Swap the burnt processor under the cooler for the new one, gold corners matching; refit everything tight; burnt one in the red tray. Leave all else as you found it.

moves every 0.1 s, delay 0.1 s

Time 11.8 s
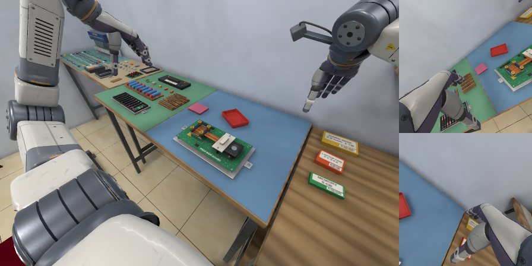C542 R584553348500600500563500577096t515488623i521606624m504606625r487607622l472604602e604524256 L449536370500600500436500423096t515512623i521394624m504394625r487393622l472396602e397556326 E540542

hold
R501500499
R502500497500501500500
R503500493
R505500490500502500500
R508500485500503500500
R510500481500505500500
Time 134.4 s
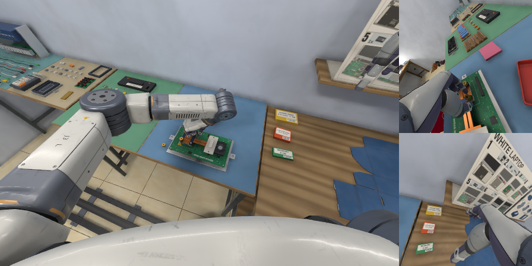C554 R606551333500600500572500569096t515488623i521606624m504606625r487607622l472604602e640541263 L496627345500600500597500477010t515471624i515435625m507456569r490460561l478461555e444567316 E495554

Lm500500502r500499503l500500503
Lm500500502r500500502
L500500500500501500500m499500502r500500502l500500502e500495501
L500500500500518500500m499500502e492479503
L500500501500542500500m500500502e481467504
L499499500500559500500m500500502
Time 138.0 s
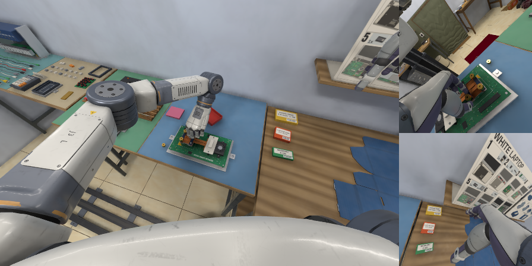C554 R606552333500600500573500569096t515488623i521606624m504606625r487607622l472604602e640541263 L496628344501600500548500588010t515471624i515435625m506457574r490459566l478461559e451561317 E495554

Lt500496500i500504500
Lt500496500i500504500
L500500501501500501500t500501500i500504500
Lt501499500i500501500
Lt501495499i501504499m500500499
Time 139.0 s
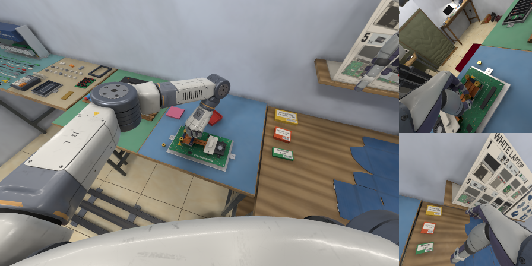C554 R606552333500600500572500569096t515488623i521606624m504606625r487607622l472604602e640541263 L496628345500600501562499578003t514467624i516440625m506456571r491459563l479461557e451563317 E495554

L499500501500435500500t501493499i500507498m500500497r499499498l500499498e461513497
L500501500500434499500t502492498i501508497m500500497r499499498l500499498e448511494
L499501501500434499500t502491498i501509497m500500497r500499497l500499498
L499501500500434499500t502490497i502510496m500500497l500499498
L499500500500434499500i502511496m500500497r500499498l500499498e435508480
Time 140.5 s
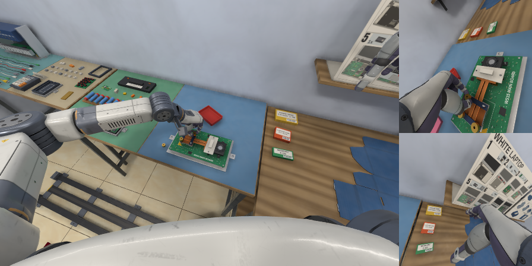C554 R606552333500600500572500569096t515488623i521606624m504606625r487607622l472604602e640541263 L496628345500600500420500441002t515465624i516440626m506455563r490457556l478458551e399572301 E495554

L500500500500446500500t501490497
L500500500500440500500
L501500500501435500500e551524514
L501500500501434500500
L501501500500438500500e557507516
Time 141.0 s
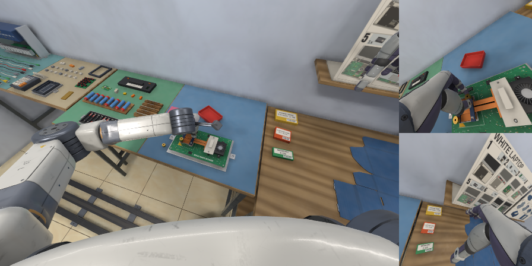C554 R606552333500600500573500569096t515488623i521606624m504606625r487607622l472604602e640541263 L496628345501600500501500400002t516466624i516441625m506455563r490457556l478458551e414584304 E495554

L501501500499443500500e550486520
L501500500499445501500e545454528
L500500500499443501500e545439527
L500499501499444501500e541446519
L500497500499462501500e526466509
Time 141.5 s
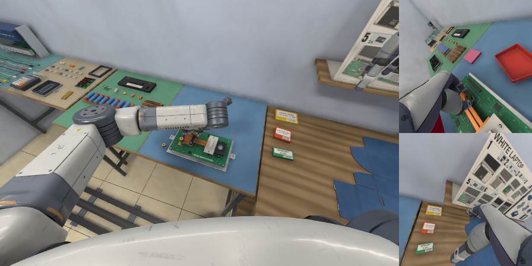C554 R606551333500600500573500569096t515488623i521606624m504606625r487607622l472604602e640541263 L496628345501600501584500446003t515466624i516441625m506455563r490457556l478458551e437573314 E495554

L500496500
L499496500e503490502
hold
L500499500500500500500
hold
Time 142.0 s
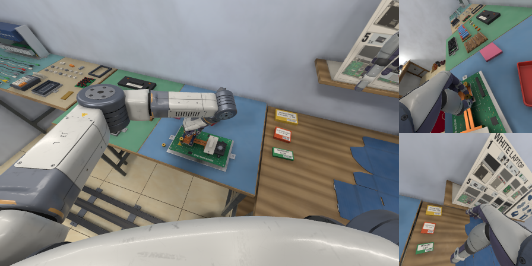C554 R606551333500600500573500569096t515488623i521606624m504606625r487607622l472604602e640541263 L496626345500600501597500477003t515466624i516441625m506455563r490457556l478458551e444564317 E495554

hold
L500499500
L500498500e501493501
L500495500e502487502
L500493500e501485502
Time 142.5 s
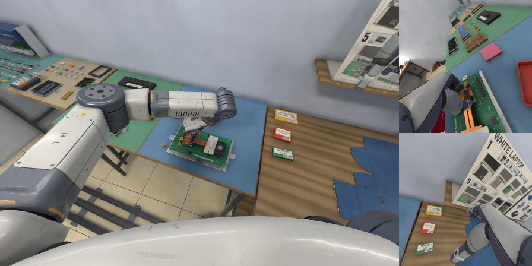C554 R606551333500600500572500569096t515488623i521606624m504606625r487607622l472604602e640541263 L496626345500600501597500477003t515466624i516441625m506455563r490457556l478458551e444563317 E495554

L500492500e499489501
L500493500e500489501
Le501491501
hold
hold
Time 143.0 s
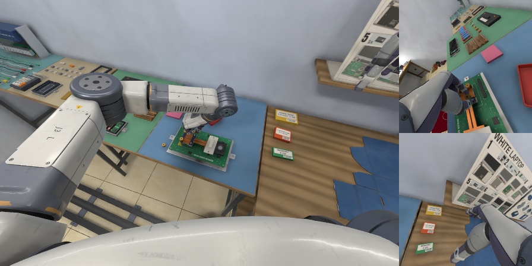C554 R606552333500600500573500569096t515488623i521606624m504606625r487607622l472604602e640541263 L496623345500600501597500477003t515466624i516441625m506455563r490457556l478458551e444557318 E495554

hold
L501500501500508500500e498490500
L503500503500518500500e499481501
L505500506500533500500
L507501508500545500500
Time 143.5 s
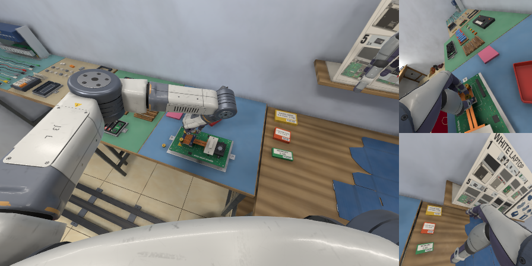C554 R605553333500600500572500569096t515488623i521606624m504606625r487607622l472604602e640541263 L497624345500600501594500467003t515466624i516441625m506455563r490457556l478458551e444554318 E495554

L508500510500554500500
L508502510500558500500
L509504510500559500500e464489495
L509506510500559499500e463490493
L509508511500560499500e462490491
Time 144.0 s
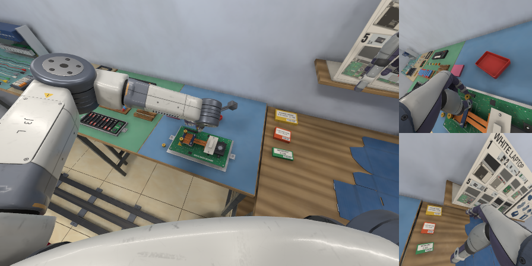C554 R606552333500600500572500569096t515488623i521606624m504606625r487607622l472604602e640541263 L501624350500600500535500406003t515466624i516441625m506455563r490457556l478458551e432547317 E495554

Re500499499 L508508511500559499500e468493491
L508507510500555499500e477493493
L507506509500550499500e490488496
L506506507500542499500
L506504507500533499500
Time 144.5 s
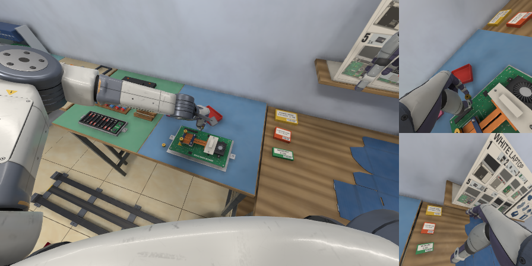C554 R606552333500600500572500569096t515488623i521606624m504606625r487607622l472604602e640540263 L505628354499600499443499418003t515466624i516441625m506455563r490457556l478458551e420542314 E495554

L505502506500525499500
L504502506501522499500
L503502506501522500500e492527501
L503504505500523500500e485548500
L503505505500527500500e488560498
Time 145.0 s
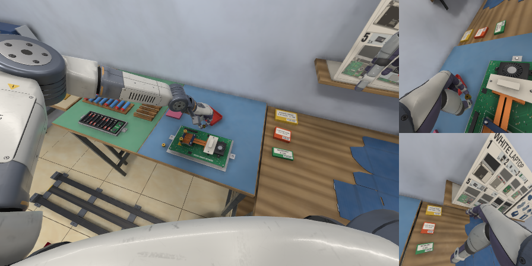C554 R606552333500600500573500569096t515488623i521606624m504606625r487607622l472604602e640540263 L507629357500600500412500452003t515466624i516441625m506455563r490457556l478458551e422541314 E495554

L504505506500532500500e499561497
L505506506501535500500e512558497
L506507506501537500500e527545500
L505511506500539500500e540529503
L505513505500532500500
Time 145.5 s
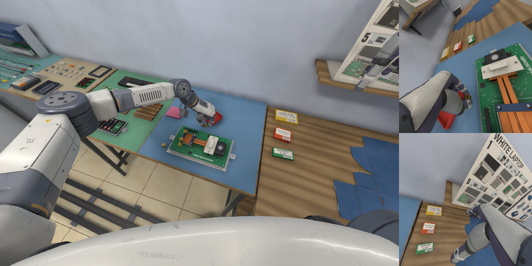C554 R606552333500600500572500569096t515488623i521606624m504606625r487607622l472604602e640540263 L509632360500600500400500503003t515466624i516441625m506455563r490457556l478458551e424568313 E495554

L504515503500520500500
L501515502501508500500
L499511501
L499507500t501495499i501505499
Lt500501500i500499500
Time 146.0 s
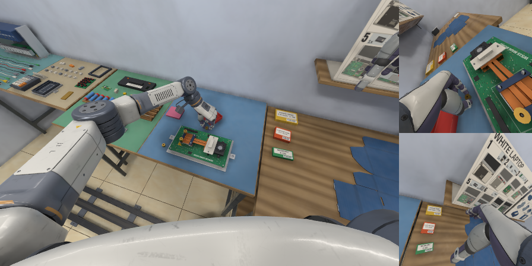C554 R606552333500600500573500569096t515488623i521606624m504606625r487607622l472604602e640540263 L511639361501600500406501534003t515466624i516441625m506455563r490457556l478458551e436574314 E495554

Lt500502500i500498500
Lt500504500i500496500
Lt500504500i499496500
hold
Li499497500
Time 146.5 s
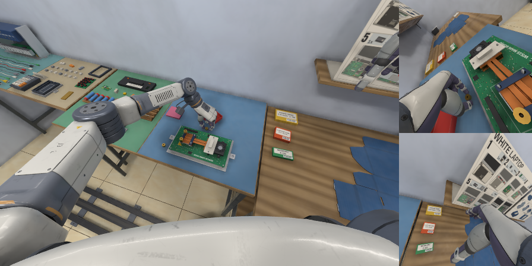C554 R606552333500600500572500569096t515488623i521606624m504606625r487607622l472604602e640540263 L511639361500600500406500534008t515470624i516438625m506455563r490457556l478458551e436574314 E495554

L500500500500501500500
Li500498500
hold
Li501500500
Li500501500
hold
L500499500
L500496500
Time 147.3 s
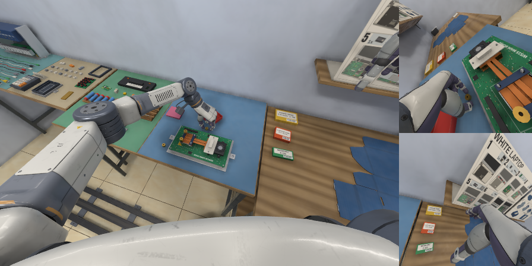C554 R606552333500600500573500569096t515488623i521606624m504606625r487607622l472604602e640540263 L511639361500600500406500534011t515472624i516435625m506455563r490457556l478458551e436574314 E495554

L499490500501499500500m500500502r500501502l500501501
L495482496504498499500m500501505r500502504l500502503
L490477491509496497500t500501500i500499500m500503506r501503505l501502505
L483477485516494495500m500501506r500501506e441483490
L478480480520492494500m500499504l500500503e434482483
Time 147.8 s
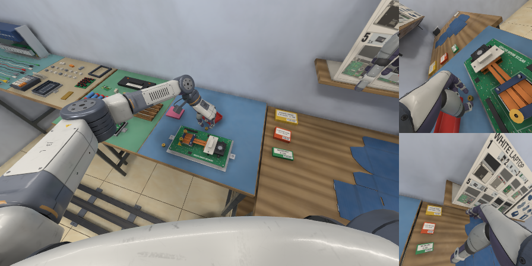C554 R605552333500600500572500569096t515488623i521606624m504606625r487607622l472604602e640540263 L509633360502600506405500532011t515472624i516435625m506457567r490459560l478460554e428571313 E495554

L476482477522491494500m500499504r500500504l500500502
L479486477522492494500i499500500m500500502r500500502e447480478
L481490478521492495500m500500502r500500502l501500501e459481480
L482494478520493496500m500500502r500500501l501500501
L483495478520493496500e467515473
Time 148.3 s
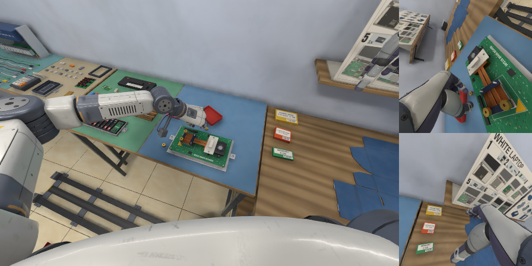C554 R606552333500600500572500569096t515488623i521606624m504606625r487607622l472604602e640540263 L498625352507591542402499517012t515472624i515434625m507457572r490459565l478460558e400562304 E495554

L482497478521493497500l500501501e468541464
L479500478523491498500e472560454
L476503478526490499500e476563446
L475505478527489499500e481557443
L480507483522491500500e489545451
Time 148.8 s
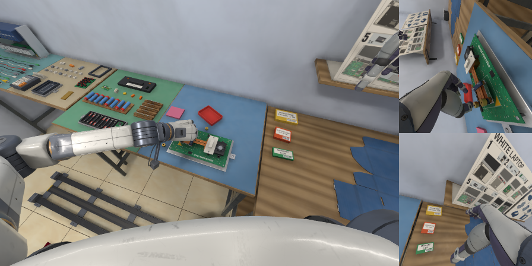C554 R606552333500600500572500569096t515488623i521606624m504606625r487607622l472604602e640540263 L489623341503569573400500504012t515472624i515434625m507457574r490460566l478461559e385580285 E495554

L487511489515494501500e496533463
L494513495508497501500
L498514498
L500511500
L500507501
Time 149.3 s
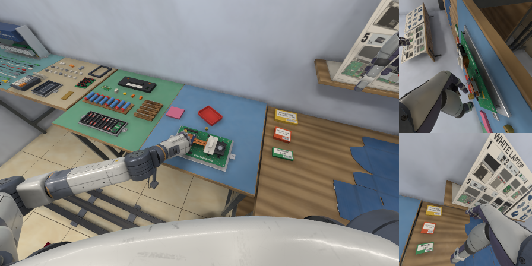C554 R606552333500600500572500569096t515488623i521606624m504606625r487607622l472604602e640540263 L482627337495550586400500494012t515472624i515434625m507457574r490460566l478461559e383595269 E495554

L500503501
hold
hold
Lt500495500i501505500
hold
Lt500495500i500505500
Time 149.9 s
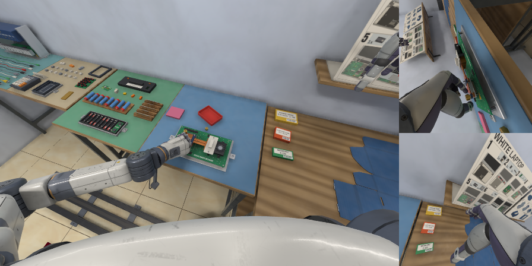C554 R606552333500600500573500569096t515488623i521606624m504606625r487607622l472604602e640540263 L482629337495550586400500494010t515471624i515435625m507457574r490460566l478461559e383596268 E495554

Lt500495500i500505500
Li500505500
Lt501491497i502509497
Lt504470486i506529485m500500497r500500498l501499498
Lt507454472i510543470r500500497
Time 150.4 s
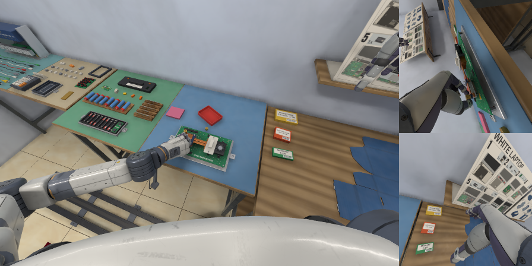C554 R606552333500600500572500569096t515488623i521606624m504606625r487607622l472604602e640540263 L482629337495550586400500494002t515466624i516441626m507457574r490460566l478461559e383596268 E495554

Lt508451466i511547464m500500497r500500497l501500497
L500500499t508450466i512547464m500500497r500500497l500500498
Lt508452466m500500497r500500497l500500498
Lt508454468i512549463m500500497r500500497l500499498
Li513550462m500500497r500500497l501499498
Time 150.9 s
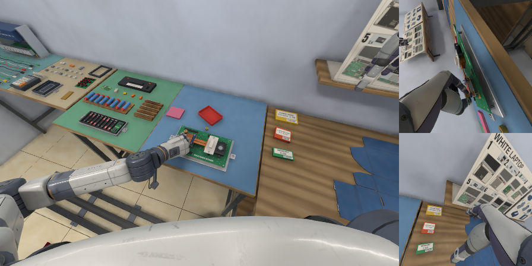C554 R606552333500600500572500569096t515488623i521606624m504606625r487607622l472604602e640540263 L482629337495550586400500494000t515462623i516439625m507456569r490460561l479460555e383596268 E495554

hold
L504500499501494500500m500500497r500499497l500499498
L506500500501484500500
L507500500500475500500t508455469m500500497l500500498
L507499501500471500500
